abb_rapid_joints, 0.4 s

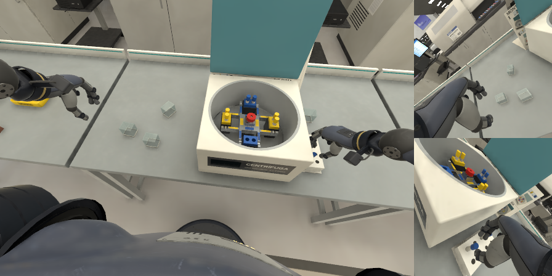R joints 90 74 -119 112 71 -27 11, 477 -302 126, 0 0 -100, 82 57 0, 28, tips 15 25 124, 24 69 125, 6 69 125, -10 40 66, -21 39 59. L joints 118 109 -111 135 65 -70 39, 380 420 279, 0 0 -100, -99 -15 0, 44, tips 15 -17 124, 24 -76 126, 7 -76 125, -10 -40 66, -21 -39 59. Torso joints 750. Base. Camera 117 15 666, 52 11 -85, 21 -98 0
T_ROB_R: MoveAbsJ [90.3,74.2,-118.6,112.0,71.1,-27.5,11.2], vmax, fine, tool0;
T_ROB_R: g_MoveTo 28.5;
T_ROB_R: Set_thumb [14.8,25.1,124.1];
T_ROB_R: Set_index [23.5,68.6,125.4];
T_ROB_R: Set_middle [6.1,68.5,125.4];
T_ROB_R: Set_ring [-9.7,40.3,65.9];
T_ROB_R: Set_little [-21.3,38.8,59.5];
T_ROB_L: MoveAbsJ [117.7,108.9,-111.3,135.3,64.8,-69.8,38.5], vmax, fine, tool0;
T_ROB_L: g_MoveTo 43.5;
T_ROB_L: Set_thumb [14.6,-17.4,124.2];
T_ROB_L: Set_index [23.9,-75.9,125.6];
T_ROB_L: Set_middle [6.7,-75.9,125.2];
T_ROB_L: Set_ring [-9.9,-40.1,66.0];
T_ROB_L: Set_little [-21.4,-39.0,59.5];
Set_torso [749.6];
Set_base [0.0,0.0,0.0];

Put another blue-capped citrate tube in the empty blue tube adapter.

T_ROB_R: MoveAbsJ [86.3,72.7,-119.0,109.6,68.2,-23.3,12.9], vmax, fine, tool0;
T_ROB_R: g_MoveTo 28.2;
T_ROB_R: Set_thumb [15.0,25.1,124.1];
T_ROB_R: Set_index [23.5,68.9,125.4];
T_ROB_R: Set_middle [6.1,68.2,125.5];
T_ROB_R: Set_ring [-9.9,40.0,65.1];
T_ROB_R: Set_little [-21.1,38.8,59.6];
T_ROB_L: MoveAbsJ [117.7,109.0,-111.3,135.4,64.8,-69.8,38.5], vmax, fine, tool0;
T_ROB_L: g_MoveTo 43.4;
T_ROB_L: Set_thumb [14.7,-17.5,124.2];
T_ROB_L: Set_index [23.9,-76.0,125.9];
T_ROB_L: Set_middle [6.6,-75.2,125.5];
T_ROB_L: Set_ring [-9.9,-40.1,65.7];
T_ROB_L: Set_little [-20.7,-39.2,59.0];
